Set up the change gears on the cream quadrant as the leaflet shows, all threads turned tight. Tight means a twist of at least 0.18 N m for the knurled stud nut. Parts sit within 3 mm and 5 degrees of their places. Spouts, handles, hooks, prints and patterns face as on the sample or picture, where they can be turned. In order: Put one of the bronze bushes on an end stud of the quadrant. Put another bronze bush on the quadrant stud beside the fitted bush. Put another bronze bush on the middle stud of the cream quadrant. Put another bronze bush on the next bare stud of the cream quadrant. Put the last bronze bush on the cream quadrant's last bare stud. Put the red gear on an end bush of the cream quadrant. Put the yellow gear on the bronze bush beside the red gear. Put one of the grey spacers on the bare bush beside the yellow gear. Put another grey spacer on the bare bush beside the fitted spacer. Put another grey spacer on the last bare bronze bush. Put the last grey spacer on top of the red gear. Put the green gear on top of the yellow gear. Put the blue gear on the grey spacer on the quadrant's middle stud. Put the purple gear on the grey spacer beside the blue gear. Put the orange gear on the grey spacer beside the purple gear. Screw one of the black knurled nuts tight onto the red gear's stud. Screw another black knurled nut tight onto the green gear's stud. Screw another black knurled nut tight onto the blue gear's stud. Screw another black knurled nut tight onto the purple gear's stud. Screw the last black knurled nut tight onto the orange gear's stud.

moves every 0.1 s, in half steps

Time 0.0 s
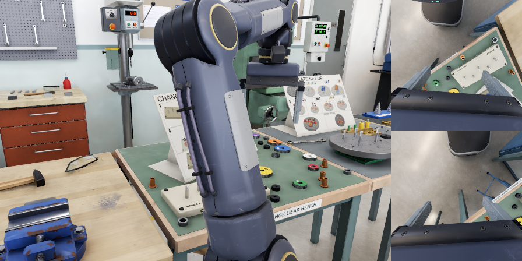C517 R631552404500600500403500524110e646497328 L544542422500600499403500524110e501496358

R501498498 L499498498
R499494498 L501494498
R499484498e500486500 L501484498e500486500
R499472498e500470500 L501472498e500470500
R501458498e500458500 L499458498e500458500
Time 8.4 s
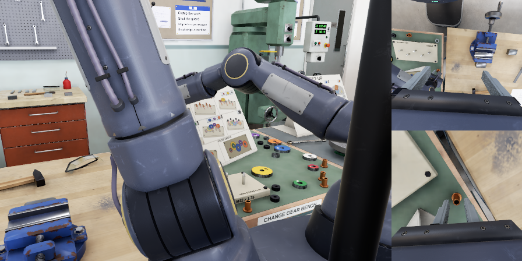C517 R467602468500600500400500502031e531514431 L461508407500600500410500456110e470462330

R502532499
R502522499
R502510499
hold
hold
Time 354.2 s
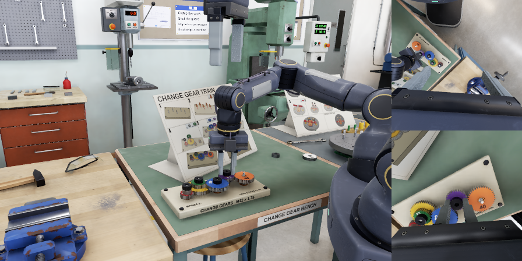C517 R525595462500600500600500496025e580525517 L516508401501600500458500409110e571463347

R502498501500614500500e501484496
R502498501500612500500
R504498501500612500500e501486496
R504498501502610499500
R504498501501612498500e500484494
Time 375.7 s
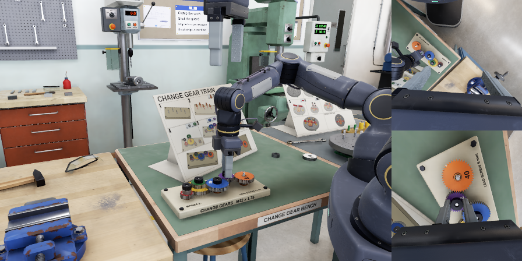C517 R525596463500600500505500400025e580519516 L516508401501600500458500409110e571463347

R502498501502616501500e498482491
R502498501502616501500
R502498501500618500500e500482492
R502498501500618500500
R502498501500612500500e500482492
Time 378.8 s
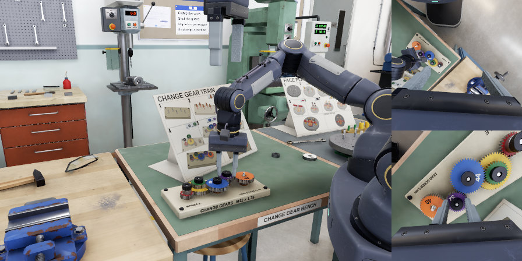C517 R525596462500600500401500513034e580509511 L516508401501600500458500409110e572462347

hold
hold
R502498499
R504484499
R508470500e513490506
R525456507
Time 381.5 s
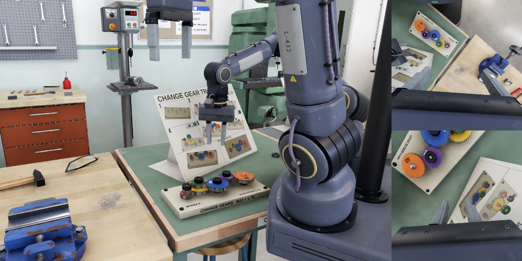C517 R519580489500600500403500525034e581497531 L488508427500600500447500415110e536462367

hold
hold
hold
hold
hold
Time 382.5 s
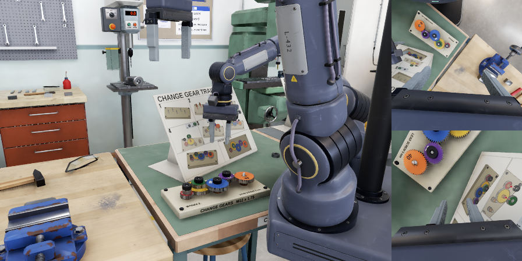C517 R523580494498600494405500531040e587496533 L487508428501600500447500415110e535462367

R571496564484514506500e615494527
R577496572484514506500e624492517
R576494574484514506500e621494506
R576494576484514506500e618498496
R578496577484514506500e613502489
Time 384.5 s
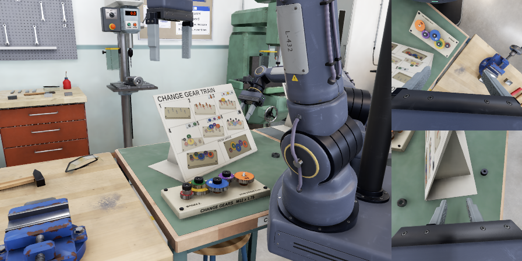C517 R550581581453576456432501573040e632527547 L487508428500600500447500415110e535462367

R391516525492514512500e414550525
R387518515493510508500e409542513
R386518505496506505500e402538509
R389520489
R395522476
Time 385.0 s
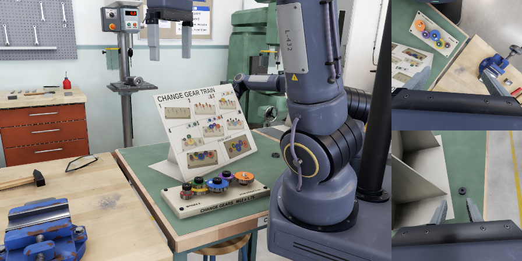C517 R522587583446572455436501577040e608538551 L487508428500600500447500415110e535462367

R405530462
R425536457
R454538466
R479534479
R496520493
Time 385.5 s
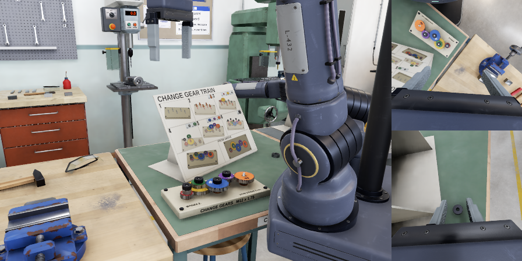C517 R508597575446572455436500577040e598543550 L487508428501600500447500415110e535462367

R501506496
hold
hold
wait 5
R499510498
R499524498
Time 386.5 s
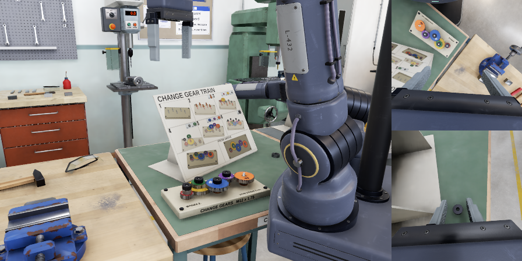C517 R508598575446572456437500577040e598543550 L487508428501600500447500415110e535462367

R499534496
R501536496500502500488
R501530498
R501522498
R501510498
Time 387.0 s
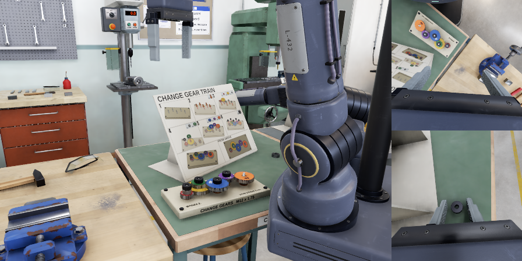C517 R508606575446572456437500578038e596548550 L487508428501600500447500415110e535462367

hold
hold
R501498496502500501472
hold
hold
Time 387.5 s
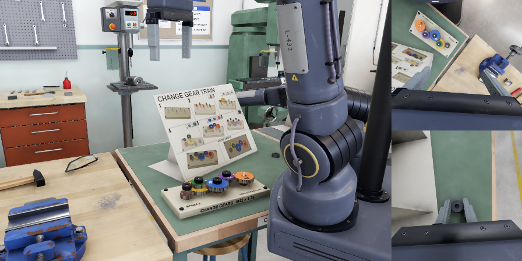C517 R508607575446572456437500578025e597548550 L487508428501600500447500415110e535462367

hold
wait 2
R502476499e499496502
R508454502e506484502 Le498502501
R531434515
R557430525
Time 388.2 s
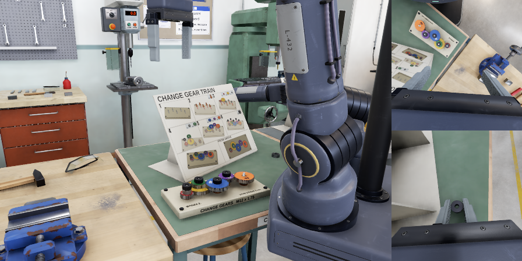C517 R510599577446572457437500578025e600544550 L487508428501600500447500415110e535462367

R580432532
R594446529498498499500
R602454521
R605458512e581472494
R605460497500494500500e579478494
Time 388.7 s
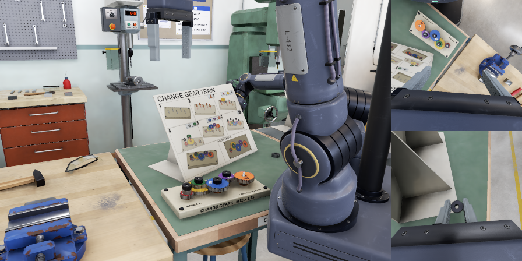C517 R534585583446572456437500577025e618535551 L487508428501600500447500415110e535462367

R604458484500486500500
R601458469500474500500
R594458454500464500500
R582456438500460500500e544472484
R570456422498460499500e545472482
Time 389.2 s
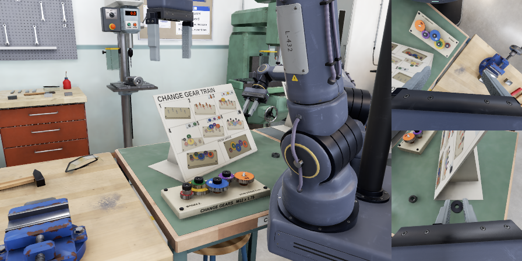C517 R559575575458572445420499561025e634527547 L487508428501600500447500415110e535462367

R552462405498460499500e541468481
R535468393500458500500e533464480
R518478389500460500500e521472485
R504484385498460499500e509478490
R492492385498460499500e497486497
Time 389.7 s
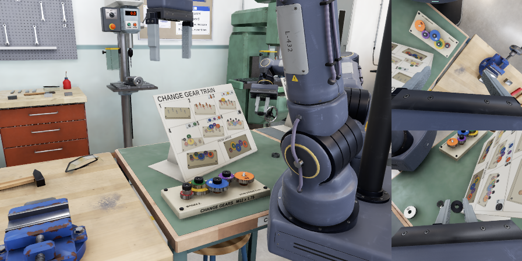C517 R568568552477572435405500533025e643518542 L487508428501600500447500415110e535462367

R483500385500458500500e484492504
R477504385499460502500e473496509
R474508386499460502500e463502514
R471512392500462500500e449508519
R469516391500460500500e435514523
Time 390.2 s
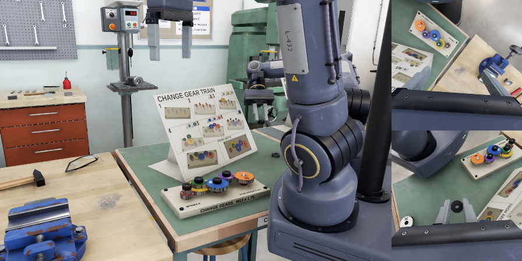C517 R562570520505572431400500493025e635518544 L487508428500600500447500415110e535462367

R468518395500462500500e427518523
R467518397500462500500e413520521
R465520396500462500500e397526518
R465522398500462500500
R464524400499462502500
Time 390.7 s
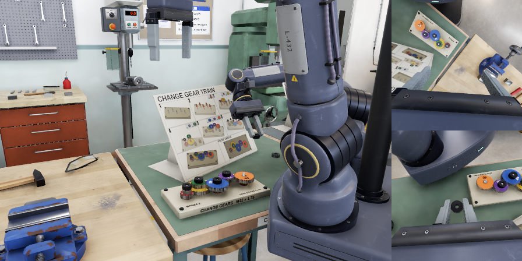C517 R553575493529572437409501458025e611523549 L487508428500600500447500415110e535462367

R464526402499462502500e377532494
R463530404500464500500e368536481
R463534406500464500500e369540471
R468536418499464502500
R472536430499462502500
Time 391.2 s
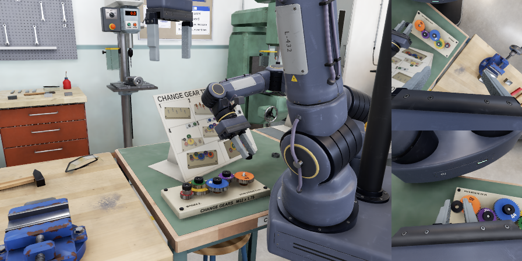C517 R543584468549572451429500430025e577532543 L487508428500600500447500415110e535462367

R482532455500466500500
R491526474500468500500
R498514491499482502500
hold
R504500501500500500500
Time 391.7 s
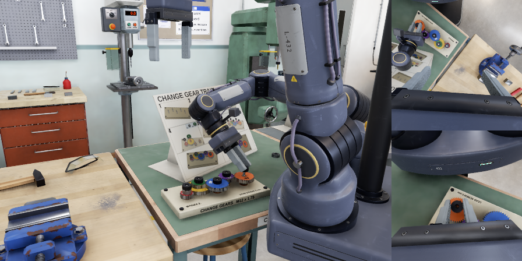C517 R540590462558572462446500416025e564535536 L487508428501600500447500415110e535462367

hold
hold
R500502500
R499506502
R502510501e498514499
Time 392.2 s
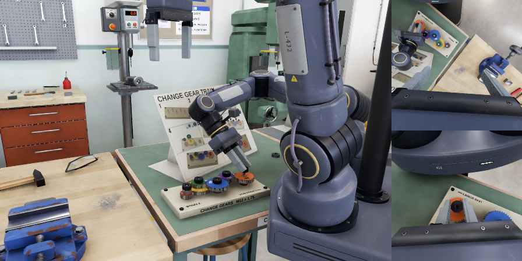C517 R540591462558572462446500416025e563536536 L487508428501600500447500415110e535462367

R502510501
R502510499
R502508501
R502506501
hold
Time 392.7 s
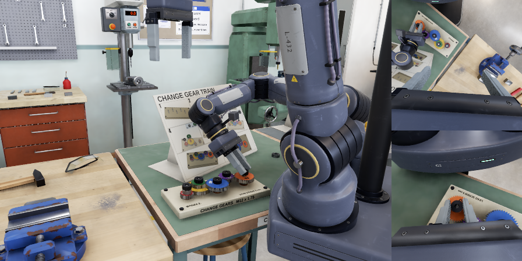C517 R540593462559572462446500416025e563538536 L487508428501600500447500415110e535462367

hold
R502504499500500500510
R502504499502500501509
hold
R502502499499500502500
R502498501501500504500
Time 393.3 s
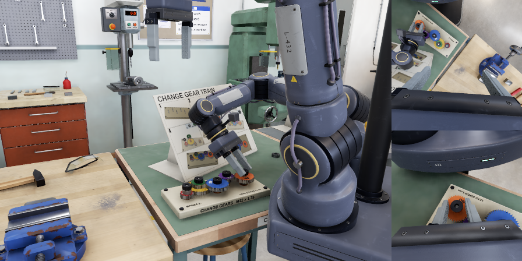C517 R540593462559572462446500416034e563538536 L487508428501600500447500415110e535463367

R501496498507500512500
R501494498514500523500
R502496499519500528500e512462503
R502500501520500531500
R500502500518500530500
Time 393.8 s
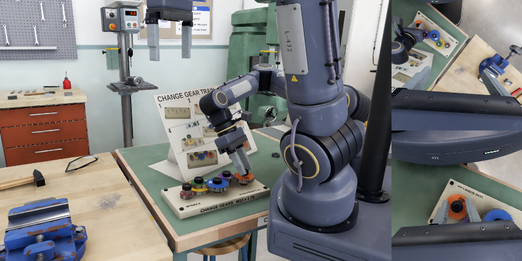C517 R540593462541587474446500416034e566530536 L487508428501600500447500415110e535462367

R500502500518500530500
R500502500519500528500
R498502501519500528500e504466493
R498502501518500530500
R497502503518500530500
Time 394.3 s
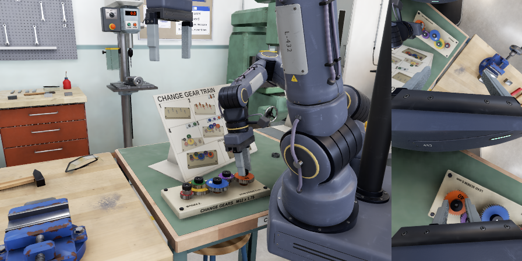C517 R539594462516598490446500416034e568519535 L487508428501600500447500415110e535462367

R497502503519500528500
R497500503517496528500
R498500501511472518500e495488494
R502500501504444507500
R502500499500418500500e496522507
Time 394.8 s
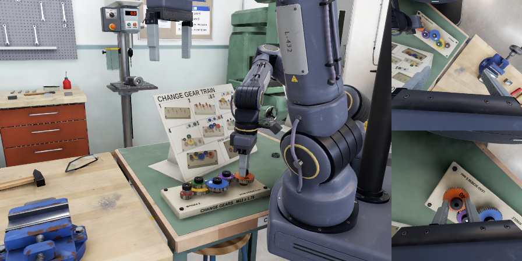C517 R539594463500600500470500405034e567513532 L487508428501600500447500415110e535462367

R502498501500398500500
R501498498500388500500e496526507
R502500499500388500500
R502500499500384500500e498526508
R502498501500388500500
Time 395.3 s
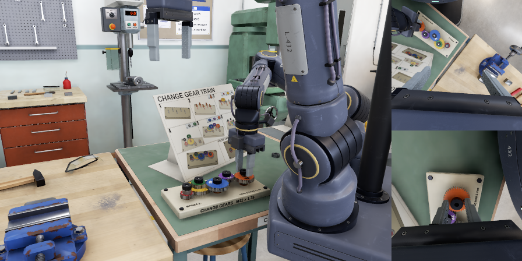C517 R539594463500600500565500424034e566519534 L487508428501600500447500415110e535462367

R502498501500386500500e497524503
R502500499500386500500
R502500499500388500500e496526505
R500498500500388500500
R500500500500388500500e497522503
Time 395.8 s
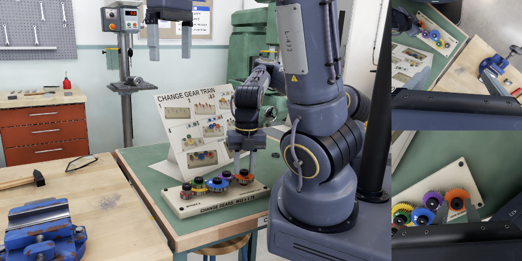C517 R538594463500600500599500516034e566525535 L487508428501600500447500415110e535462367

R502500499500386500500
R502500499500386500500e499518504
R502498499500386500500e498518501
R502498501500386500500
R502498499500388500500e498516501
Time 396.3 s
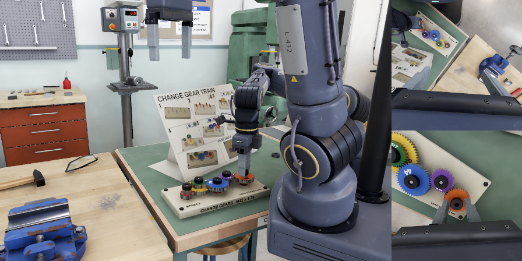C517 R539594463500600500537500593034e565529536 L487508428501600500447500415110e535463367

R501500498500386500500
R501500498500386500500e497520503
R502498501500386500500
R502500499498388499466e499520502
R502500501500406500500
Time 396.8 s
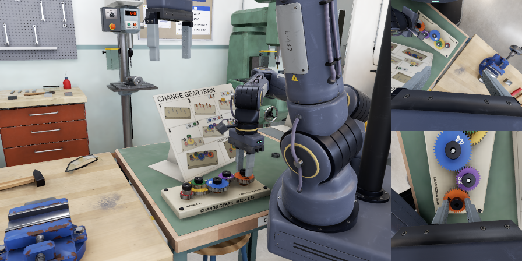C517 R539594463500600500448500586034e565533536 L487508428501600500447500415110e535462367

R502500501500426500500e501512502
R502498499500458500500
hold
hold
hold
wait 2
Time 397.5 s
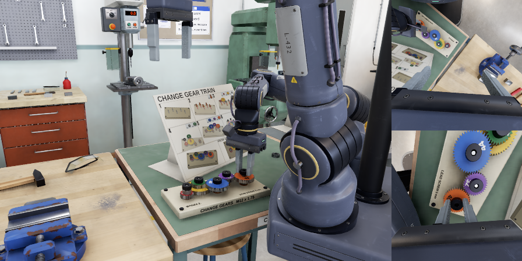C517 R539594463500600500422500563025e565535536 L487508428501600500447500415110e535463367

R501498498500526500500
R501498498500556500500e500494500
R501498498499582502500
R501498498499600502500e504488501
R501498498500608500500e502490501
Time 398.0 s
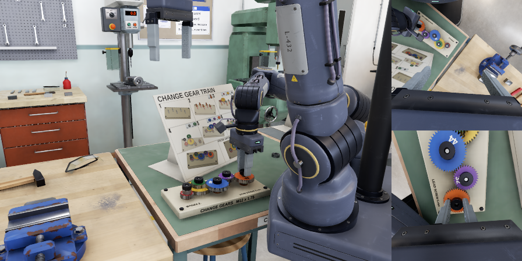C517 R539594463500600500466500594025e565532536 L487508428501600500447500415110e535463367

R501498498500608500500e501490498
R501498498502612501500e500486500
R500498500502610501500
R500498500502610501500e501484498
R500498500502610501500
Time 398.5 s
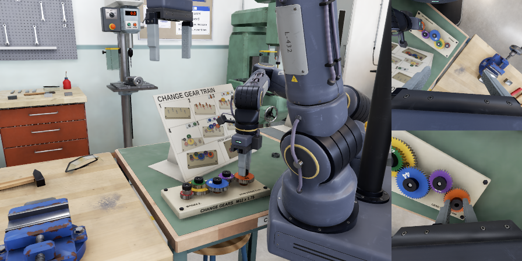C517 R539594463500600500560500580025e565529536 L487508428501600500447500415110e535462367

R500498500502610501500e501484498
R500498500502610501500
R500498500502610501500e499482496
R500498500502610501500
R500498500500610500500e503482497
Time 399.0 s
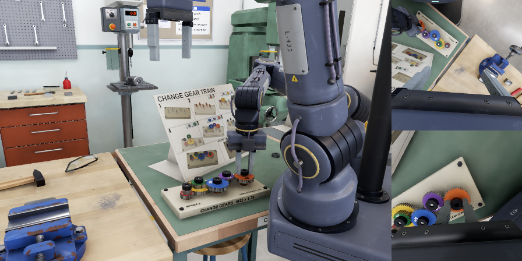C517 R539594463500600500600500504025e566524535 L487508428501600500447500415110e535462367

R500498500500612500500e502484494
R500498500502610501500
R500498500502610501500e501478496
R500498500500612500500
R500498500500612500500e503482497
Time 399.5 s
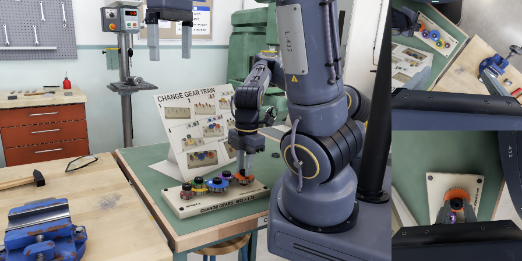C517 R539594463500600500557500418025e566519534 L487508428501600500447500415110e535462367

R500498500502610501500
R500498500502612501500e502480494
R500498500500608500500
R500498500502610501500e504476495
R500498500502610501500
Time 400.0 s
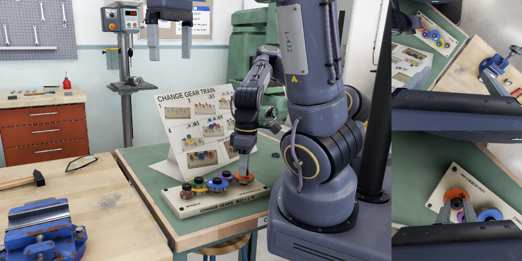C517 R539595463500600500453500412025e567513532 L487508428501600500447500415110e535462367

R500498500502610501500e501478490
R500498500502610501500
R500498500502608501510e503476490
R500498500502594501506
R500498500502572501509e500484492
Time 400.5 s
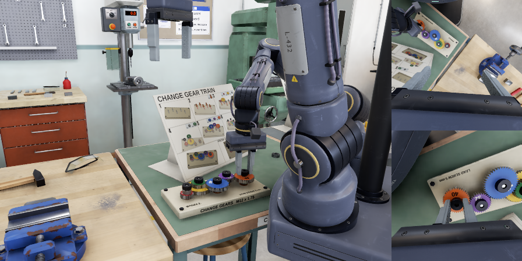C517 R539595463500600500401500486025e568507530 L487508428501600500447500415110e535462367

R500498500502542501500
hold
R504498499500502500500
R504498499500496500500
R502500499500474500500
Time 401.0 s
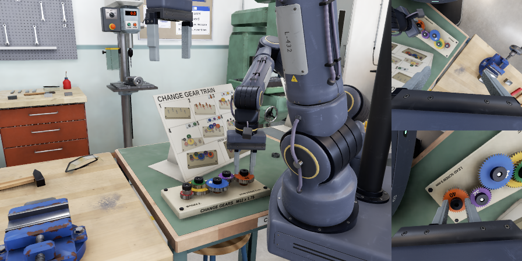C517 R539594463500600500400500504034e568506529 L487508428501600500447500415110e535462367

R502500499500446500500e498516508
R502500501500418500500
R502498501500400500500e499526512
R500498500500390500500
R502500499500392500500e497526512
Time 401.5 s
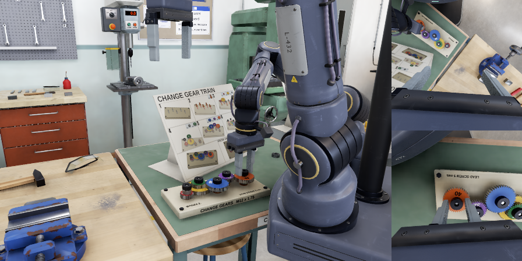C517 R539594463500600500423500436034e567511531 L487508428501600500447500415110e535463367

R502500499500392500500
R502500499500392500500e497528512
R500498500500390500500
R502498499500390500500e498524508
R502498501500392500500
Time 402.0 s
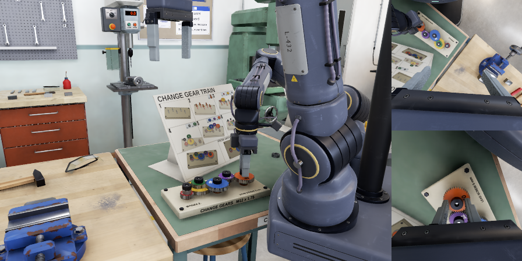C517 R539594463500600500502500400034e567517533 L487508428501600500447500415110e535462367

R502500499500390500500e496524505
R500500500500390500500
R501500498500392500500e496522505
R502498499500392500500
R502500499500388500500e497522503
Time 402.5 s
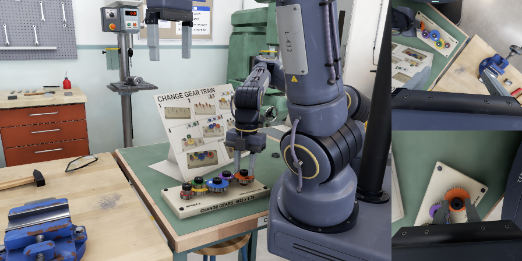C517 R539594463500600500590500456034e566522535 L487508428501600500447500415110e535462367

R502500501500390500500
R502500501500390500500e497524503
R502498499500390500500
R502498499500392500500e497522503
R501498498500390500500
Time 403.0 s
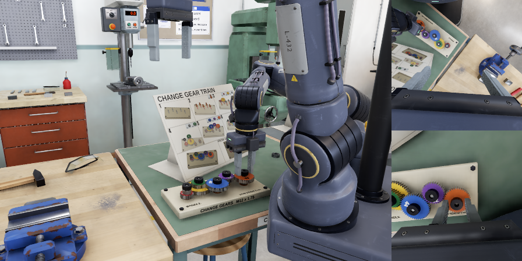C517 R539594463500600500586500551034e565527536 L487508428501600500447500415110e535462367

R500500500500390500500e498518501
R502500499500388500500
R502500499500388500500e499518504
R502498501500390500500
R502498501498392499500e501518502
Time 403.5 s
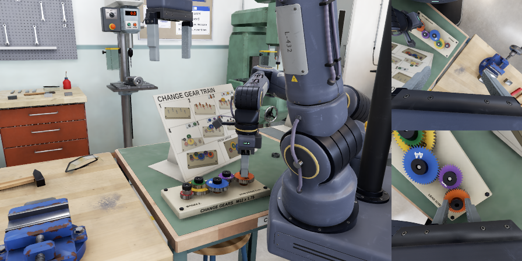C517 R539594463500600500503500600034e565531536 L487508428501600500447500415110e535462367

R502498499498392499500
R502500499500392500466e498518501
R502500501500408500500
R501500498500428500500
R501498498499458502500
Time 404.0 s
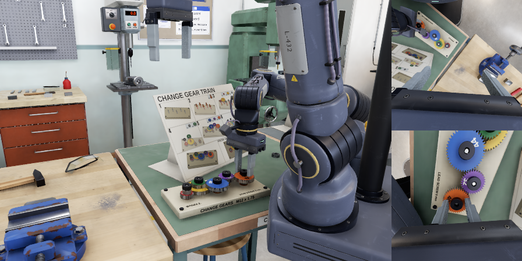C517 R539594463500600500430500572034e565534536 L487508428501600500447500415110e535462367

hold
R502500501500498500500
R502500501
hold
hold
